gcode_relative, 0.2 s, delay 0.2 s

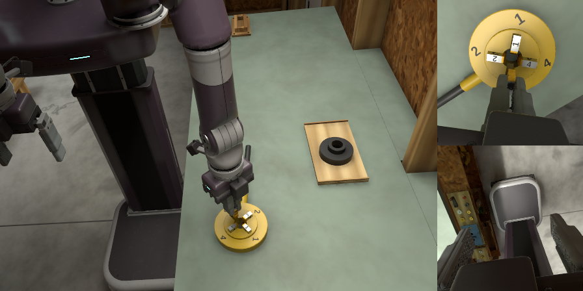R 350 3 282, 0 0 -100, 0 -100 0, 94. L 346 356 69, 1 0 -100, 60 -80 0, 8. Base. Camera 829 396 757, -70 -7 -71, 1 99 -11

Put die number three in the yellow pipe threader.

T2 G91 G1 X0.1 Y0.0 Z-6.0 A0.0 B0.0 C0.0 S0.1
